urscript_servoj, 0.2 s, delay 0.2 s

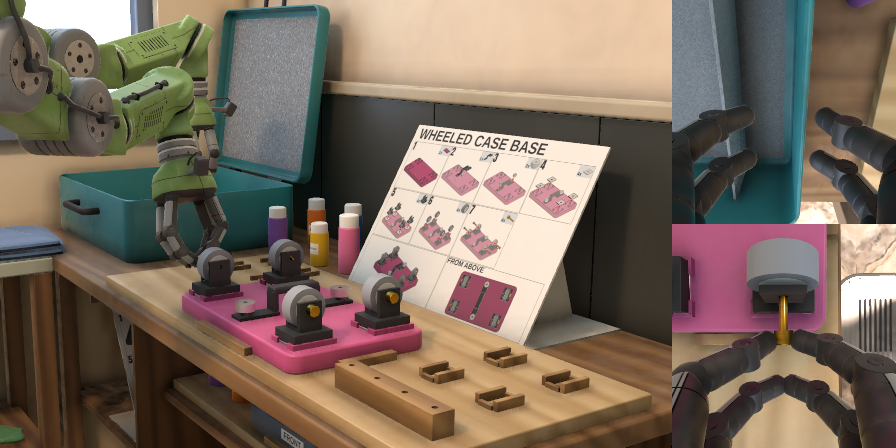R joints -43 8 47 43 105 146 -20, 439 51 87, 0 -36 -93, -100 -1 1, 8, tips 18 -12 146, 18 12 146, -18 6 144, -18 -6 144. L joints 23 35 33 34 134 128 -159, 607 425 155, 0 0 -100, -1 -100 0, 43, tips 18 30 146, 18 -29 146, -18 -29 146, -18 29 146. Torso joints 761. Base. Camera -134 -1233 404, 53 83 -19, 84 -54 0
servoj([-0.7554, 0.1451, 0.8223, 0.7475, 1.8326, 2.5545, -0.3560]) # right
rq_move(238) # right
set_thumb([0.018, -0.012, 0.146]) # right
set_index([0.018, 0.012, 0.146]) # right
set_middle([-0.018, 0.006, 0.144]) # right
set_ring([-0.018, -0.006, 0.144]) # right
servoj([0.4061, 0.6061, 0.5836, 0.5953, 2.3438, 2.2321, -2.7838]) # left
rq_move(168) # left
set_thumb([0.018, 0.030, 0.146]) # left
set_index([0.018, -0.029, 0.146]) # left
set_middle([-0.018, -0.029, 0.146]) # left
set_ring([-0.018, 0.029, 0.146]) # left
set_torso([0.761])
set_base([0.000, 0.000, 0.0000])

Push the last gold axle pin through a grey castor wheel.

servoj([-0.7331, 0.0934, 0.8601, 0.7708, 1.8219, 2.5601, -0.3857]) # right
rq_move(255) # right
set_thumb([0.017, -0.001, 0.141]) # right
set_index([0.021, -0.004, 0.139]) # right
set_middle([-0.018, -0.004, 0.139]) # right
set_ring([-0.018, 0.004, 0.140]) # right
servoj([0.4058, 0.6068, 0.5828, 0.5950, 2.3440, 2.2315, -2.7831]) # left
set_middle([-0.018, -0.028, 0.146]) # left
set_base([0.000, 0.000, 0.0003])
